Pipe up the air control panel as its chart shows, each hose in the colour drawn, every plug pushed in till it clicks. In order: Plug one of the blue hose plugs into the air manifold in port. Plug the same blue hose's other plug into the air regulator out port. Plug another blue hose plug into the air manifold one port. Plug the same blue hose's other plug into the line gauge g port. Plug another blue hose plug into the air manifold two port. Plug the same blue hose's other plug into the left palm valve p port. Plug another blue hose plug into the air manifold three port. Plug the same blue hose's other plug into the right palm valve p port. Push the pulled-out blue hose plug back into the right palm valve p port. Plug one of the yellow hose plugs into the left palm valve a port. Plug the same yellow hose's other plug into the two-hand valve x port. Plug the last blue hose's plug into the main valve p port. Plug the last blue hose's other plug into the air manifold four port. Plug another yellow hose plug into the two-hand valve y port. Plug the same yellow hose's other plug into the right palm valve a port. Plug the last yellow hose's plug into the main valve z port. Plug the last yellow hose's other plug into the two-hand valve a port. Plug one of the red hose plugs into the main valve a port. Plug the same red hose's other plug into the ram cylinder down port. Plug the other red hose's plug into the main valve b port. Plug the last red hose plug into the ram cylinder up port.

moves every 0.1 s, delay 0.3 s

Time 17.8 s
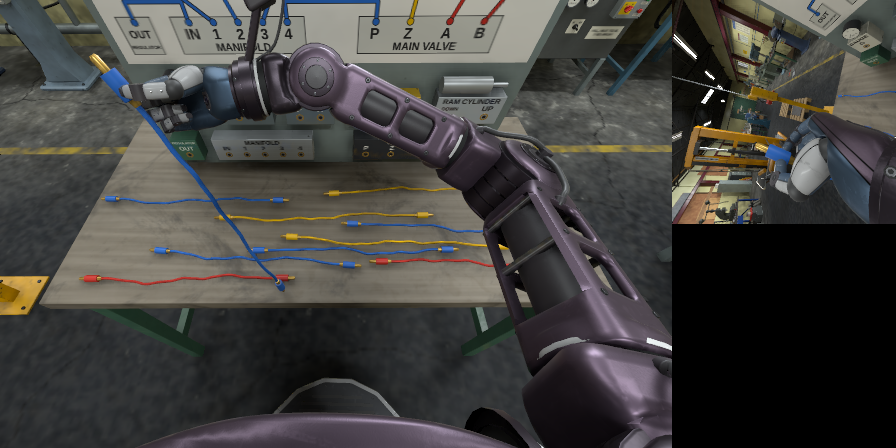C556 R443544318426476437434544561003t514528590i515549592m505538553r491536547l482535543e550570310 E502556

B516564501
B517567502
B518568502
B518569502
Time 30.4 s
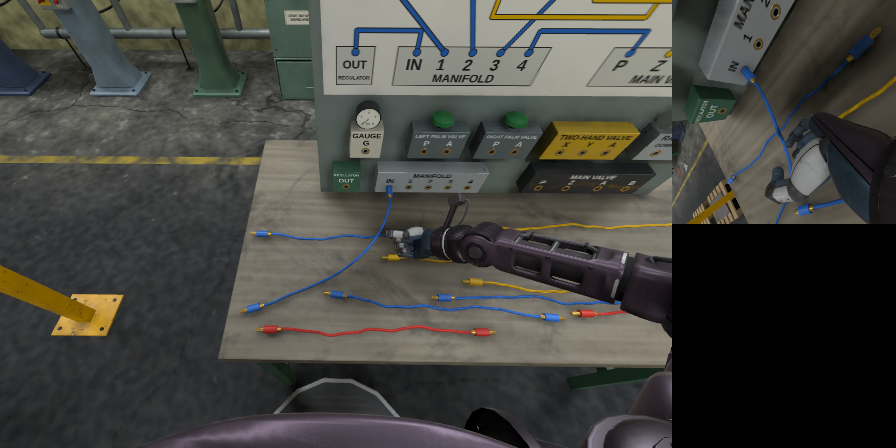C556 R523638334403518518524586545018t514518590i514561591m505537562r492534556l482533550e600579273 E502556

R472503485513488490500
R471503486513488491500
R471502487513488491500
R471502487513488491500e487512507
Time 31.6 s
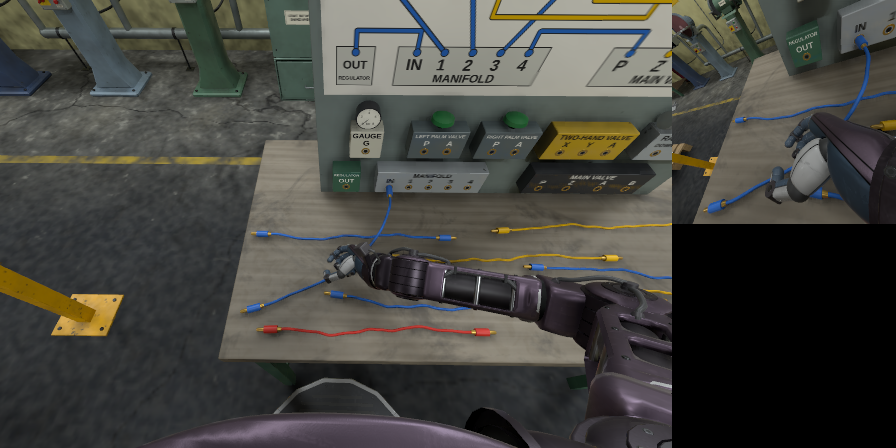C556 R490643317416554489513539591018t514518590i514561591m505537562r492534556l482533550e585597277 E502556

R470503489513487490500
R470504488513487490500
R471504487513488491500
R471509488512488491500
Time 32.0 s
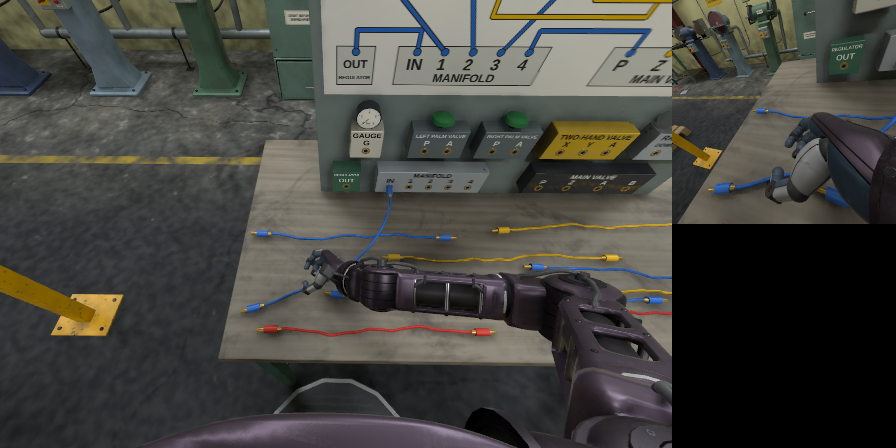C556 R479644313426566487501521598018t514518590i514561591m505537562r492534556l482533550e576600282 E502556

R472519489512488491500e470508507
R478519493510491493500
R488511496
hold
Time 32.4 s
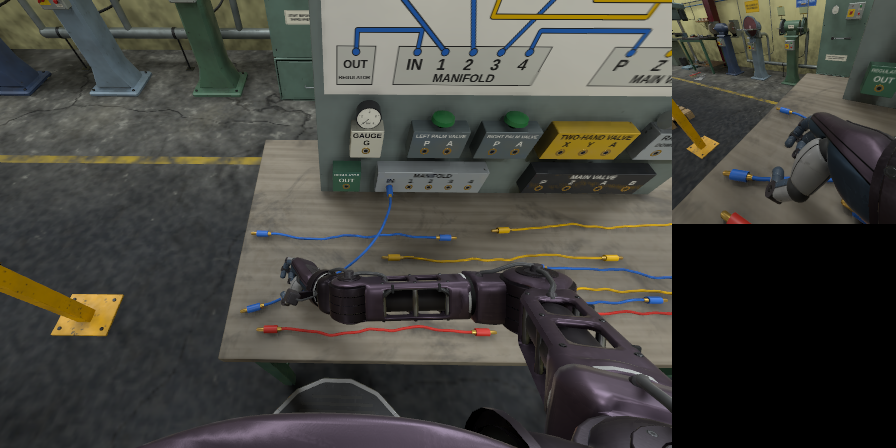C556 R468647308438577487486505599018t514518590i514561591m505537562r492534556l482533550e566604286 E502556

hold
R500500500
hold
hold
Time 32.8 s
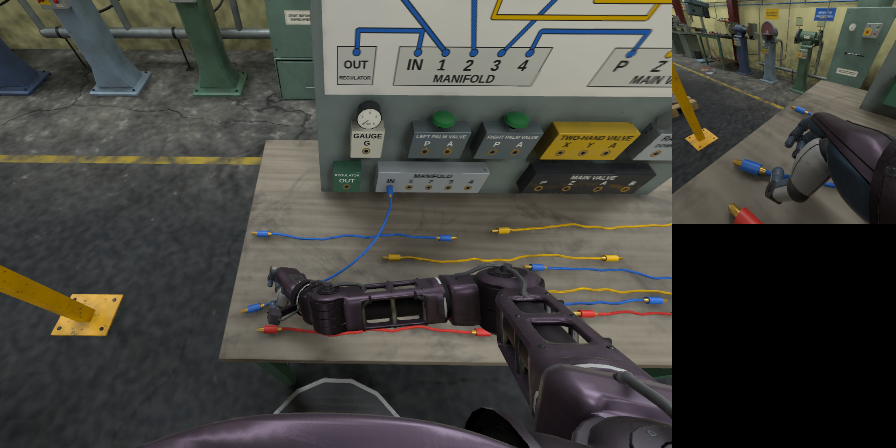C556 R462652306443582490478497597018t514518590i514561591m505537562r492534556l482533550e560606287 E502556

hold
R500500501
hold
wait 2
R489508496
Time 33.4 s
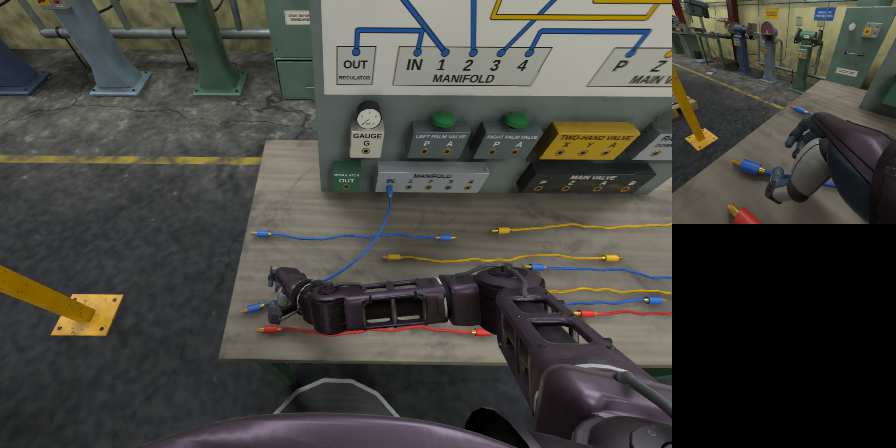C556 R463652306443582489478497598018t514518590i514561591m505537562r492534556l482533550e559606287 E502556

R479516493
R475520491500501499500
R480518493
R487517495e485508494
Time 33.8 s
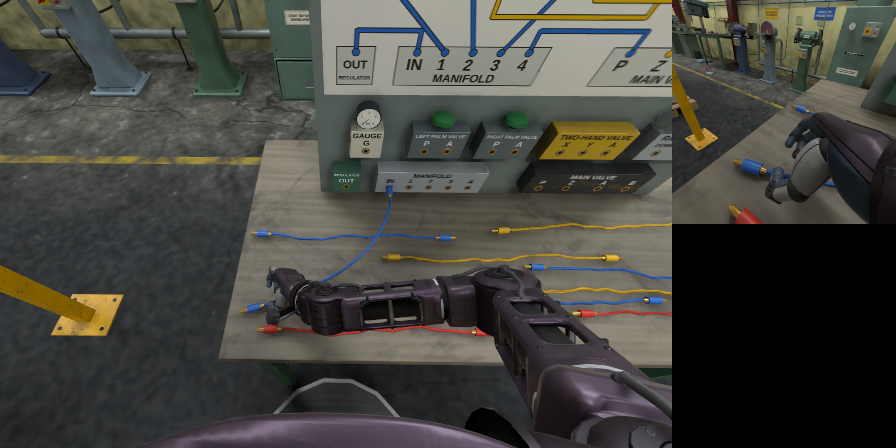C556 R460654306443582489478497598018t514518590i514561591m505537562r492534556l482533550e558606286 E502556

R493514497e492505496
R497509499e496503498
Rl500499501
hold
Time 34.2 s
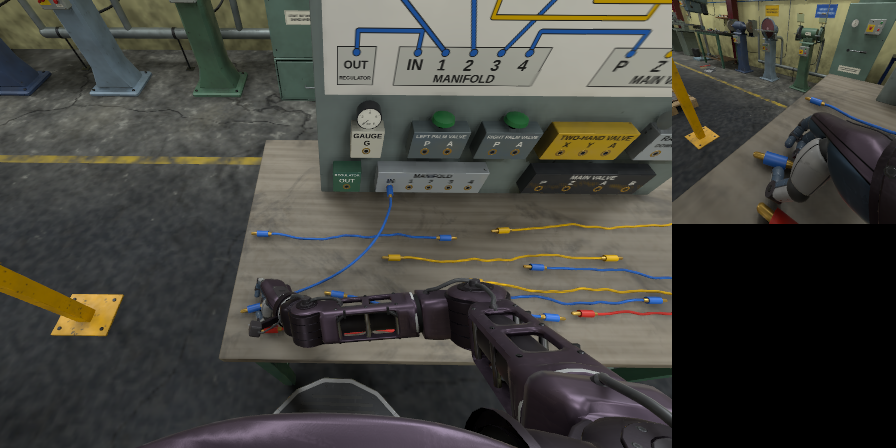C556 R454661304444582490479498598018t514518590i514561591m505537562r492534556l482533550e550612283 E502556

Rt500505500i500495500
R499501500
Ri500495500
Ri500495500
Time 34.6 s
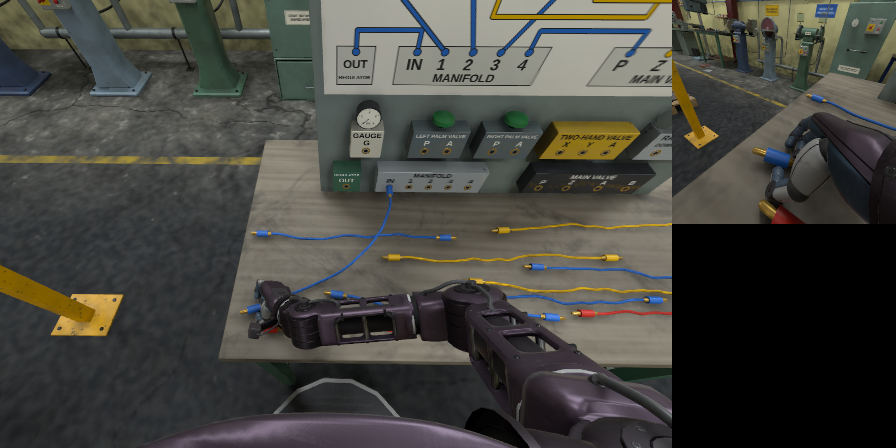C556 R453662304444582490479497598018t514518590i514561591m505537562r492534556l482532550e549612283 E502556

Rt500502500i500495500
Rt500497500i501495500
Rt500496500i501495500
Ri501495500
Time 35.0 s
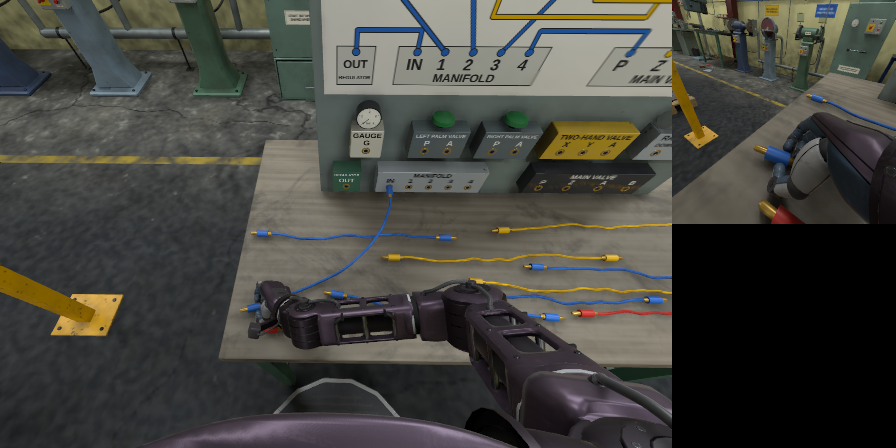C556 R453662304444582490479497598010t514523591i515554591m505537562r492534556l482532550e549612283 E502556

Ri500495500
Ri500495500
Ri500495500
Rt500506498i501495497r500500499l501501500
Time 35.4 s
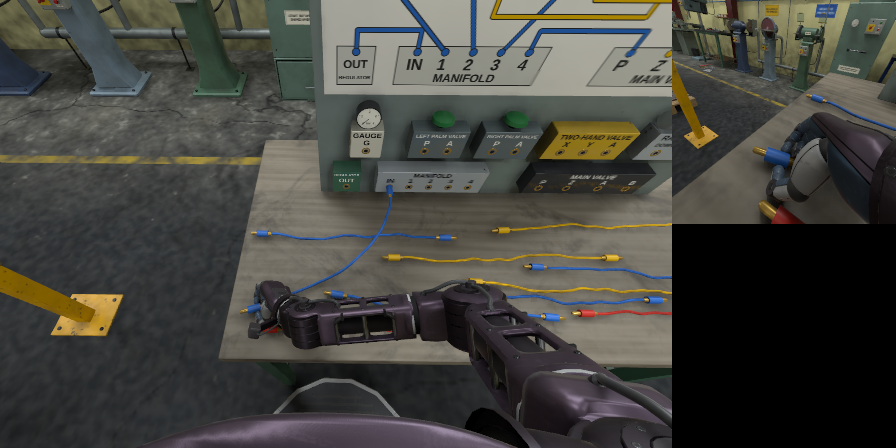C556 R453662304444582490479497598010t514520591i516548592m505537562r492534556l482532550e549612283 E502556

Rt502517494i503487490m500500498r500500498l501501498
Rt503525488i505481483m500500497r500500497
Rt503526486i505478481l500500498
Rt503525485i506477481m500500497r500500498l500500498
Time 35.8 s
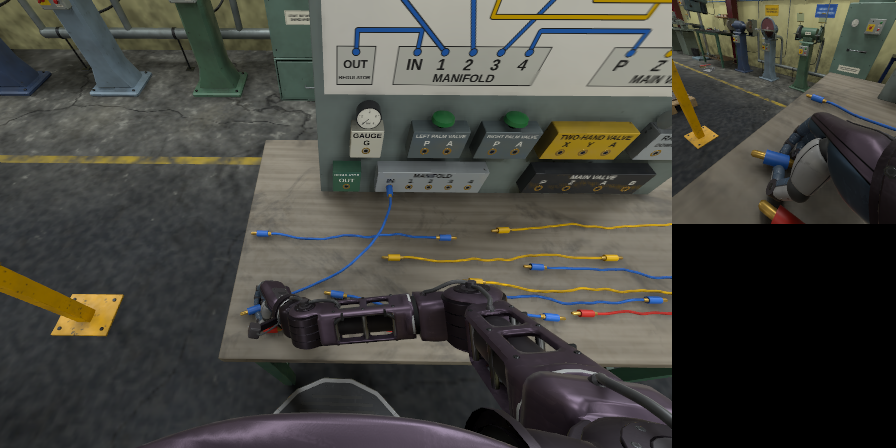C556 R453662304444582490479497598007t514521590i516545592m505537562r492534555l482533550e549612283 E502556

Rt503525484r500500498
Ri506476480m500500497r500500498l501500498
hold
Rt503525483i506475479m500500497r500500498l500500498
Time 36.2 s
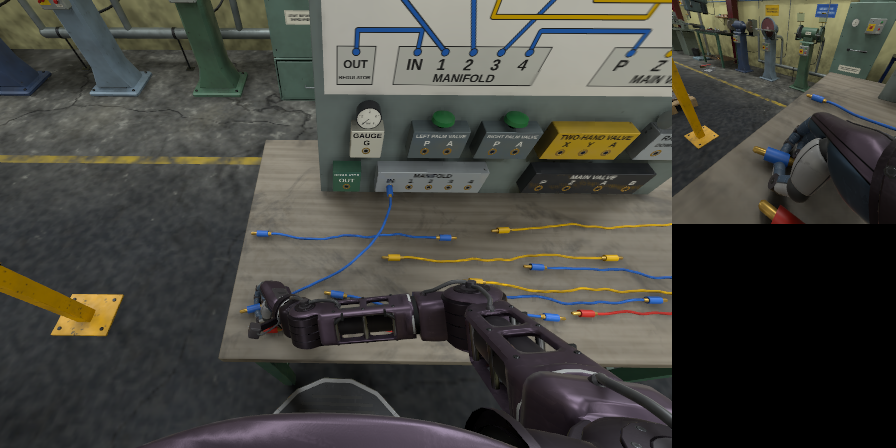C556 R453663303444582490479498598004t515525591i516546592m505537559r492534552l482533547e549612283 E502556

R499498500500500501500
R500484500498503502500
R501470501495505504500t503526482i506474477m500501498r500501498l500501498
R504468504492508506500e510492507
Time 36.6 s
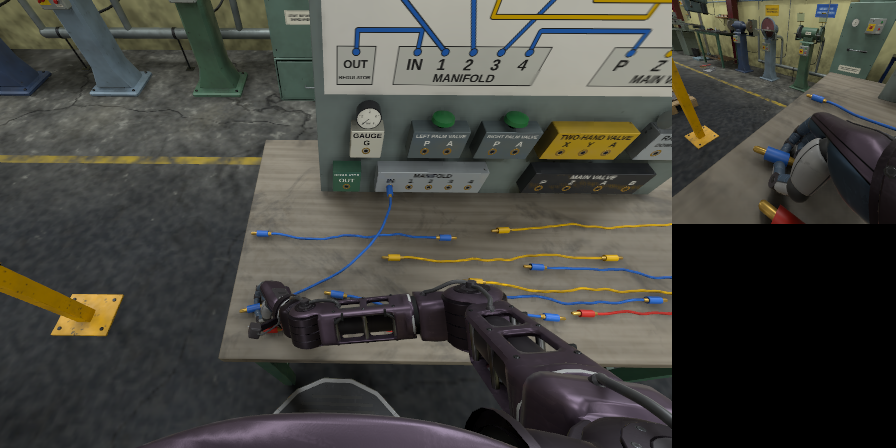C556 R453662303444582490479498598004t515525591i516546593m505537555r492534550l482533545e549612283 E502556

R507474508489510507500
R510480511488512508500
R512483512488512509500r500501499l500501500
R513486512487513509500
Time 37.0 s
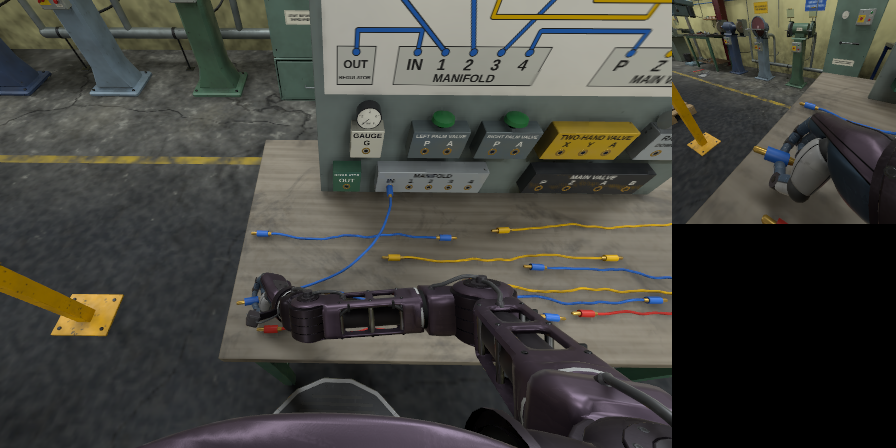C556 R454652304438578489487504599004t514526591i516546593m505538553r492535548l482534543e552610284 E502556

R514488513487513509500
R514489514487513509500
R514490515488512509500
R515492515488512509500e514495498
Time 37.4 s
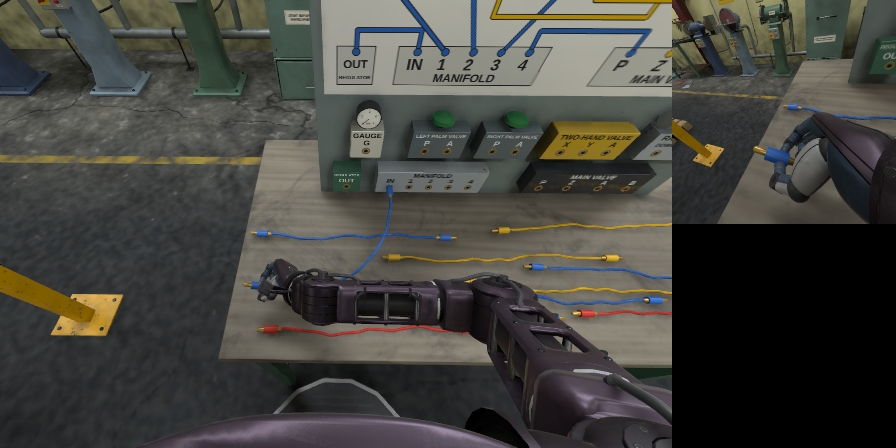C556 R459645309427567487503521598004t514526591i516546593m505538553r492535547l482535543e557609284 E502556

R515493514488512508500
R510496509492508505500
hold
R499500500
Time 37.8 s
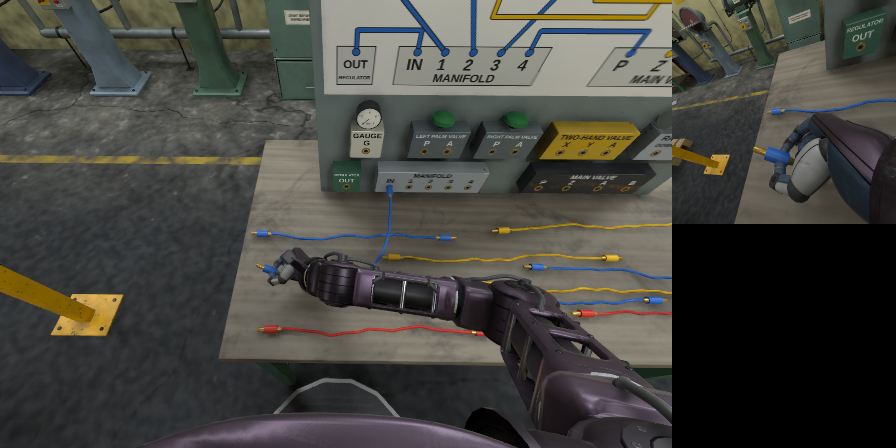C556 R465641315417555490515539591004t514526591i516547593m505538553r492535547l482535543e563608282 E502556

hold
hold
hold
R506499506495505503500
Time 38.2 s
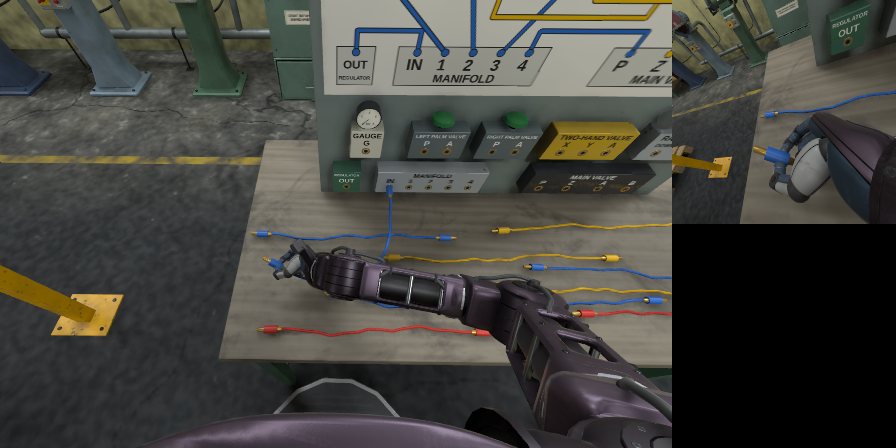C556 R467641317415552492518544588004t514526591i516547593m505538553r492535547l482535543e565608282 E502556

R512497513490510507500
R516497516487513509500
R517498516487513509500
R517500516487513509500
R516501516488513509500
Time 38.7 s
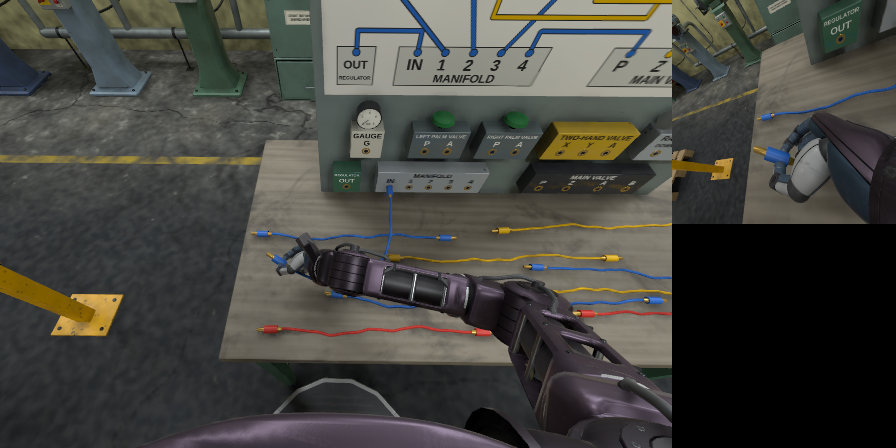C556 R469640320413548494522550584004t514526591i516547593m505538553r492535547l482535543e566607281 E502556

R516502516487513509500
R516502516487513509500
R516502516487512509500e508496499
R516503516488512509500e508496500
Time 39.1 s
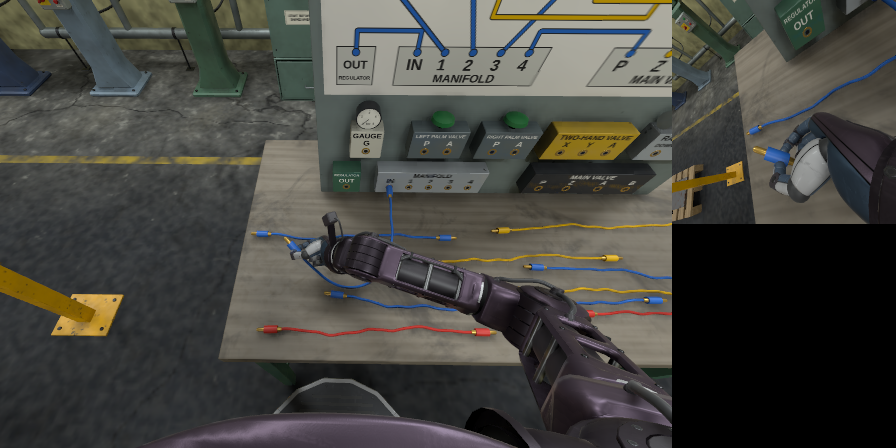C556 R476639326407536503528567569004t514526591i516547593m505538553r492535547l482535543e570607279 E502556

R516503517488513508500
R516503516488513508500
R517503516487513509500
R516503516487513509500
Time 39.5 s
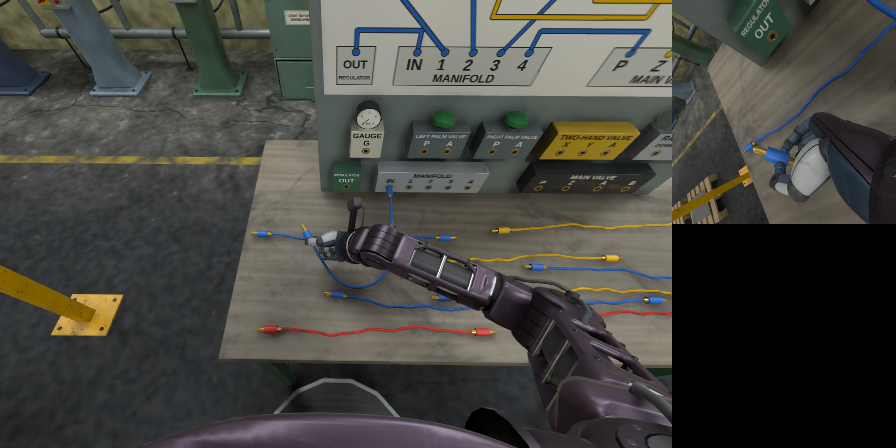C556 R482640333404525514528582550004t514526591i516547593m505538553r492535547l482535543e573606278 E502556

R516503516487513509500
R515503516487512509500
R516502516487512509500
R515501517488513508500
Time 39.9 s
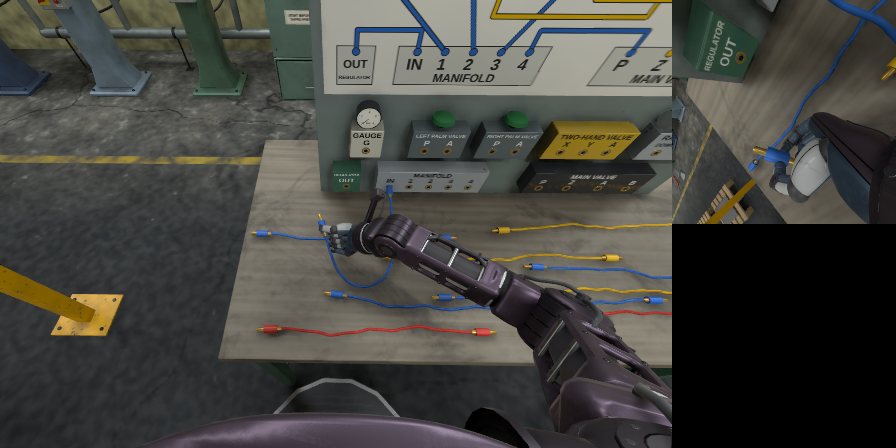C556 R489641340405517527525592530004t514526591i516547593m505538553r492535547l482535543e575605277 E502556

R515502517488513508500
R513502518488512508500
R510503521489511508500
R507505524490510507500
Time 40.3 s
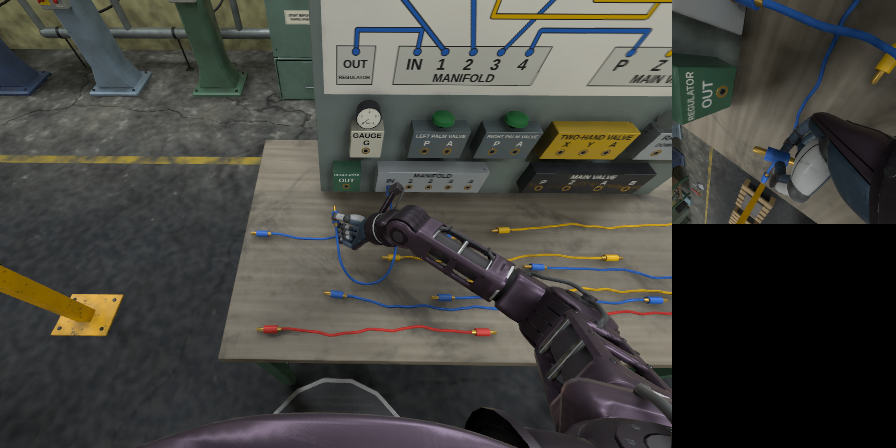C556 R496642348409511541516598509004t514526591i516547593m505538553r492535547l482535543e575605277 E502556

R504508527491509506500e485497515
R501508527493507505500
R499505518496505503500
R499502507
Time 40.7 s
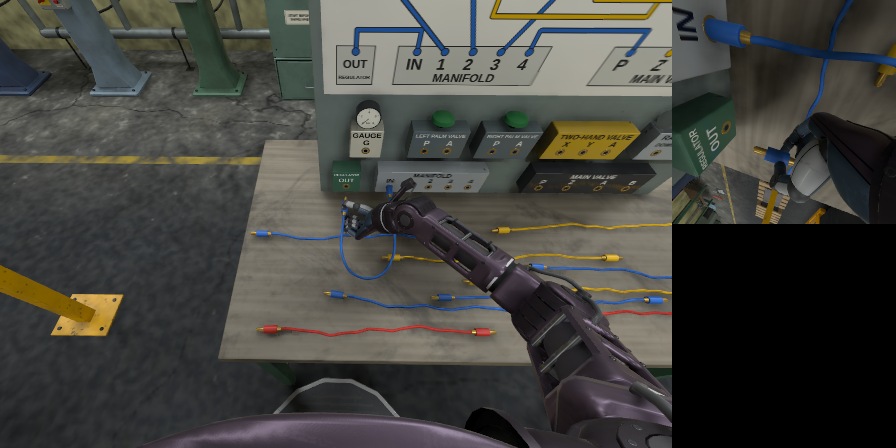C556 R501643356416509553505600492004t514526591i516547593m505538553r492535547l482535543e572605280 E502556

hold
R500500499500500499500
hold
hold
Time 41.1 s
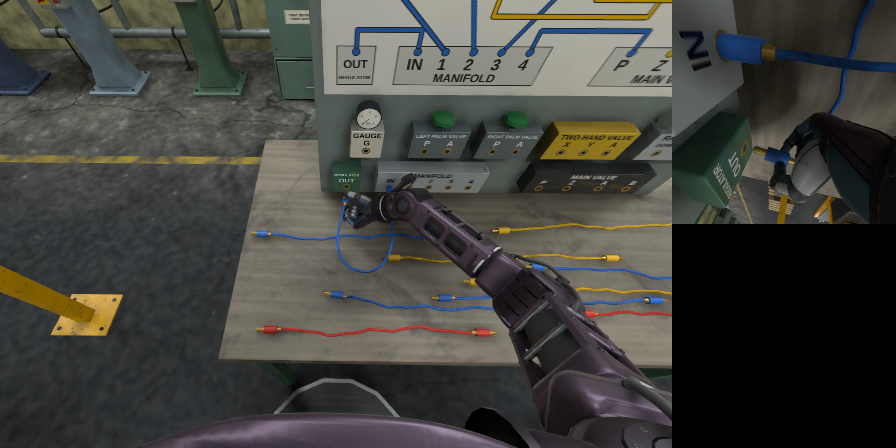C556 R501645364419508558499599485004t514526591i516547593m505538553r492535547l482535543e568604284 E502556

R497500501
R495500504
R496500506
R497499507
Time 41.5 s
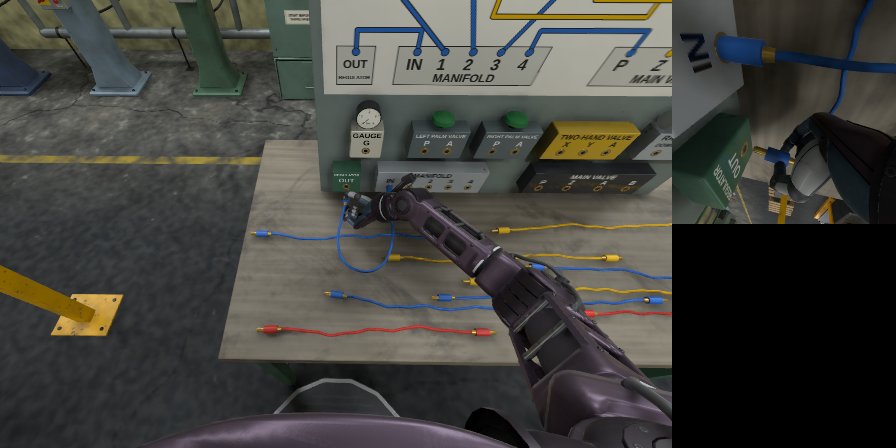C556 R501646364419509558500599485004t514526591i516547593m505538553r492535547l482535543e567604284 E502556

R499499507
R499499507
hold
R499499501
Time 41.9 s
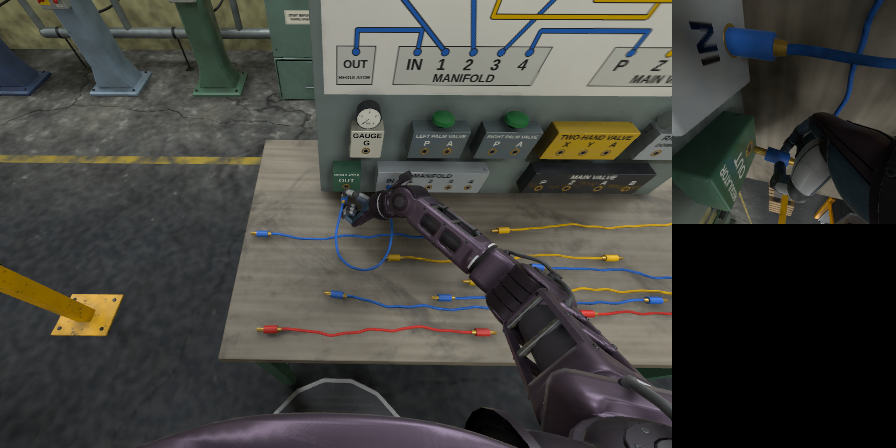C556 R500646366419509558500599484004t514526591i516547593m505538553r492535547l482535543e565604286 E502556

R500499500
hold
hold
R502500501
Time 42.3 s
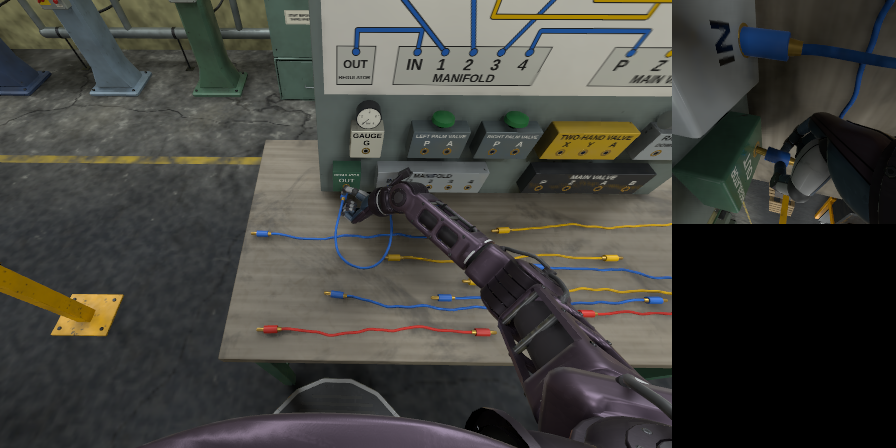C556 R500646368419509558500599484004t514526591i516547593m505538553r492535547l482535543e564603287 E502556

R504500502
R505500503501500500500
R505500503
R504500505
